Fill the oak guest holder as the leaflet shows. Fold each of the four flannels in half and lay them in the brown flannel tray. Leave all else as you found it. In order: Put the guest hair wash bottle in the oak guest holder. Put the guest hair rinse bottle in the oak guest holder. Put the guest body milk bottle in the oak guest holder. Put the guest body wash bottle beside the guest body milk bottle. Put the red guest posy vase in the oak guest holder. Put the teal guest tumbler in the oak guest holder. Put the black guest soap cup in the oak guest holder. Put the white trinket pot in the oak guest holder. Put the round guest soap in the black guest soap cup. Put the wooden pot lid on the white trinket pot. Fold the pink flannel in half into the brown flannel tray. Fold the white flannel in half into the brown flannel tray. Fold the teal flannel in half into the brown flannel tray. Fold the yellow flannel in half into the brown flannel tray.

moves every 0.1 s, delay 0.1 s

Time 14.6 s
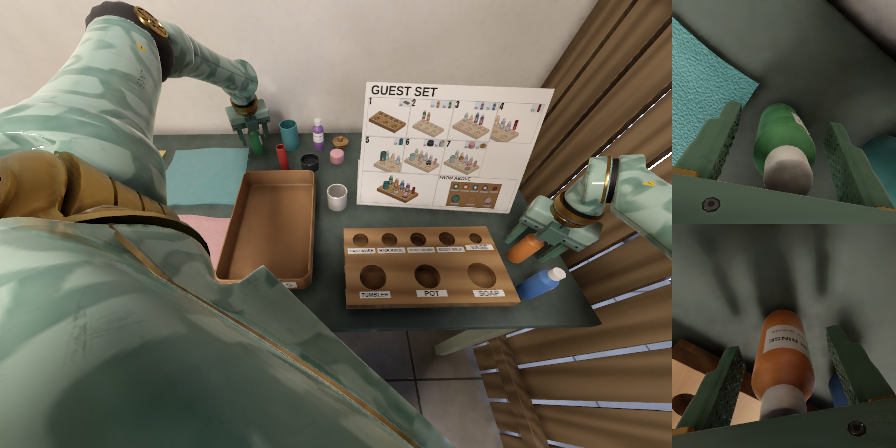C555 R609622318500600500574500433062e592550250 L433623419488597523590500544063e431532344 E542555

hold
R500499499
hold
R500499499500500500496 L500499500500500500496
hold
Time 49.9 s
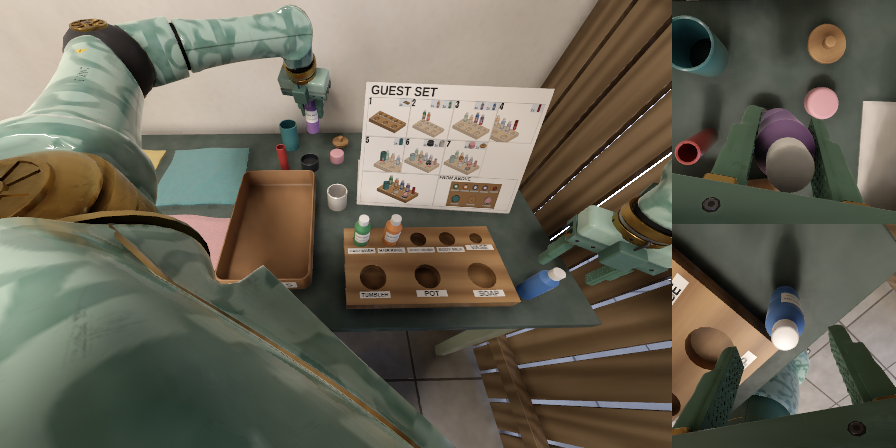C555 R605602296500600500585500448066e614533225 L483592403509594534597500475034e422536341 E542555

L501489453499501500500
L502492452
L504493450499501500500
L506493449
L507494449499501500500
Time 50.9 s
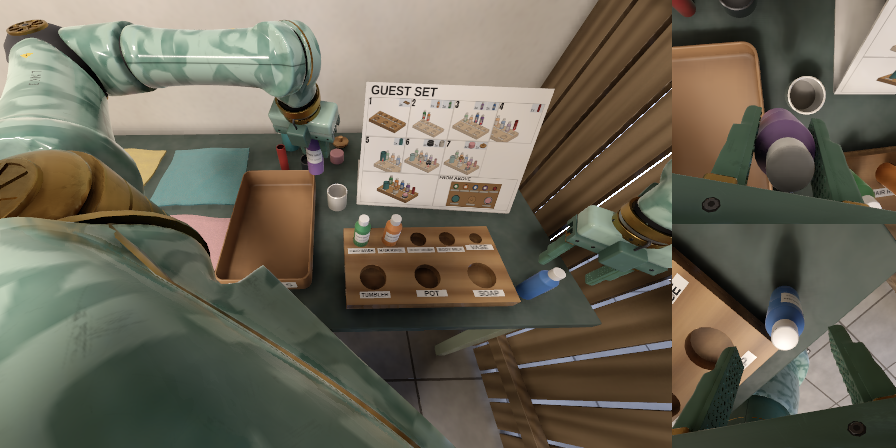C555 R605602296500600500585500448066e614533225 L489585354510594534596500471034e411535335 E542555

L518499472499501500500
L525500474
L533499476500502500500
L540499477
L545499480
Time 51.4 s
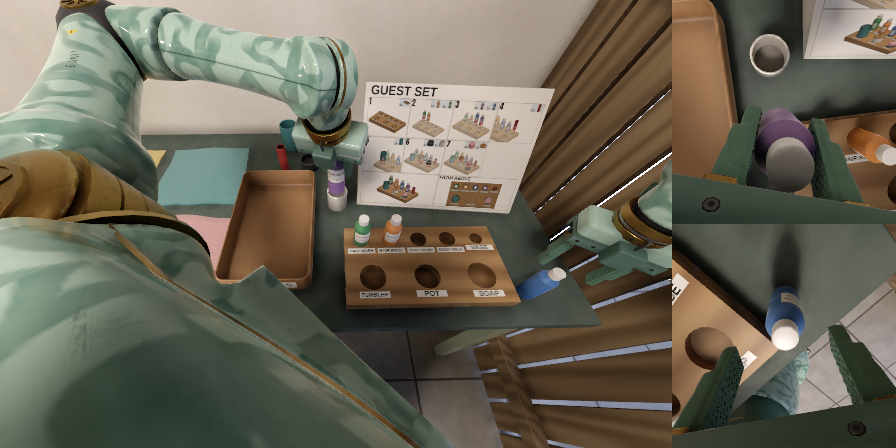C555 R605602296500600500585500448066e614533225 L502585340510594533595500469034e425530342 E542555

L548499482499501500500
L550499484
L551499486500501499500
L549499489
L548500491500501499500
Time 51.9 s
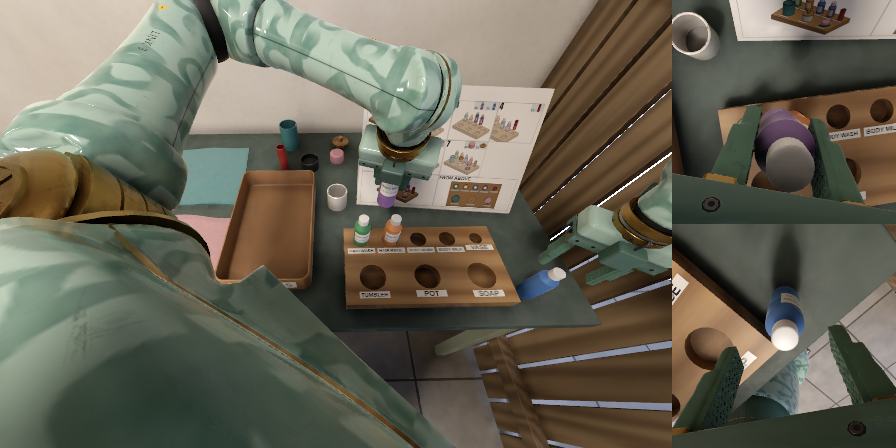C555 R605602296500600500585500448066e613533225 L528585331510594533595501468034e456525347 E542555

L549502494
L551505495
L551509496
L549512497
L542514498
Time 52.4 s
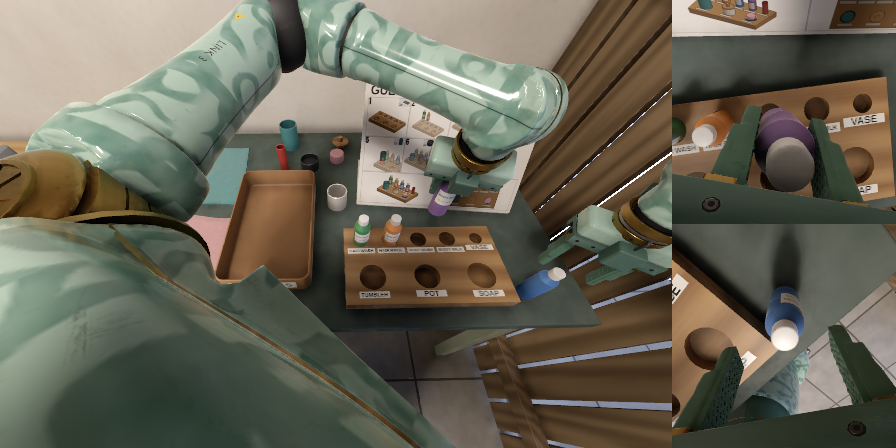C555 R605602296500600500585500448066e613533225 L554588329510594533595501468034e481526342 E542555

L533516499
L520518500
L509521501
L503525501
L502528501
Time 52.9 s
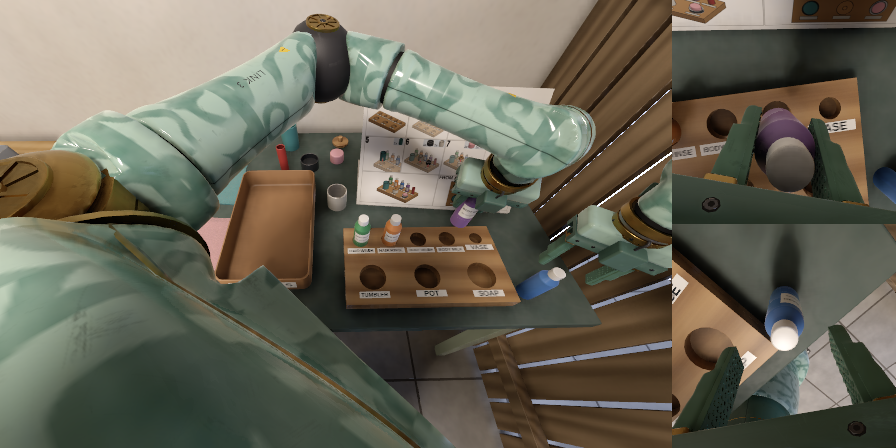C555 R605602296500600500585500448066e613533225 L566597328511594533595501468034e494534337 E542555

L502528500
L501525500
L500519500
L500513499
L500506499
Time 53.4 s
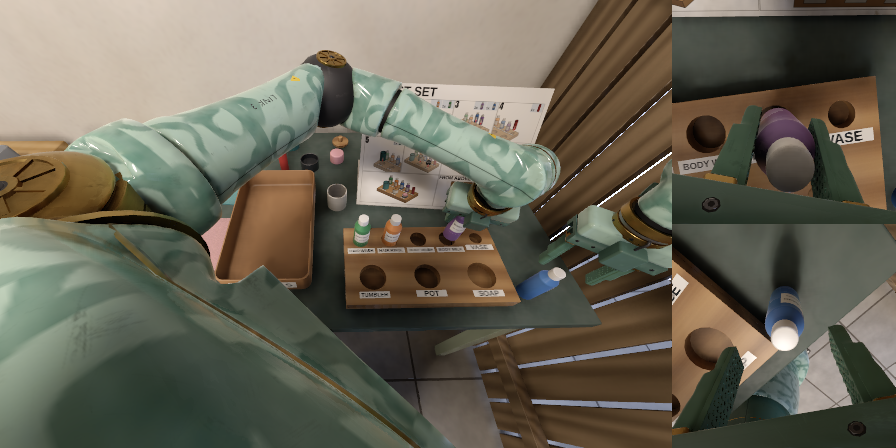C555 R605602296500600500585500448066e613533225 L567610328511594533595500468034e496543336 E542555

hold
L500499500
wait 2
L498501500
L497502501
L498504501
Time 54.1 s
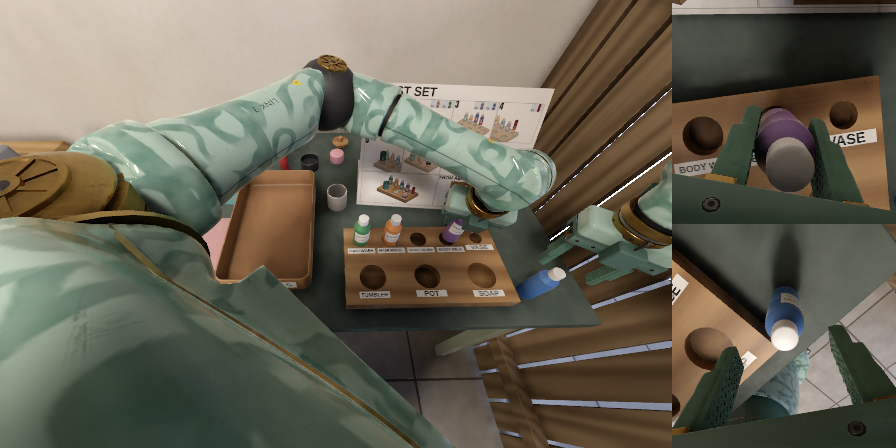C555 R605602296500600500585500448066e613533225 L567612328511594533595500468034e496544336 E542555

L499504500
L500505499
L500505499
L500505499
L499505500
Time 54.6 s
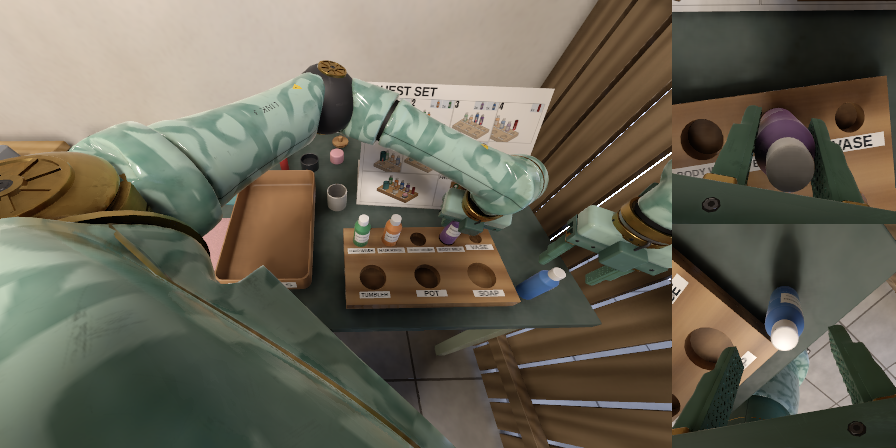C555 R605602296500600500585500448066e613533225 L567615329511594533595500468034e495546336 E542555

L499505500
L500505500
L500504500
L500504500
L499503499
